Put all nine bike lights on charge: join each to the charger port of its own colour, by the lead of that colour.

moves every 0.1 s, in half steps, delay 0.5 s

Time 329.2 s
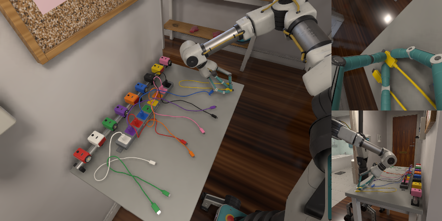C552 R574666414572568488433573511011t500494700i514506700m486506700e601571408

Rt500505498
Rm518494493
Ri482494493
Rt500505499
hold
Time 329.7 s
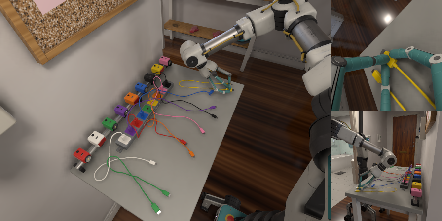C552 R574666414572568488433573511005t500499697i513504699m488504699e601571408

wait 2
R502494498
R502488498i482495493m519495493
R502476498500500502500
R499466496503500504500
R499450496503502510500
R497436496504504514500
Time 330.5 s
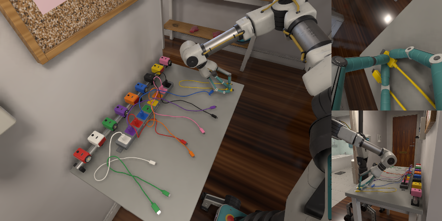C552 R574666414572568488433573511005t500499697i513504699m488504699e601571408

R495424497503506520500i482496493m518495493e562488493
R493416495504506526500e571492488
R485410492507508533500
R480408491509510537500t500503498m519495493
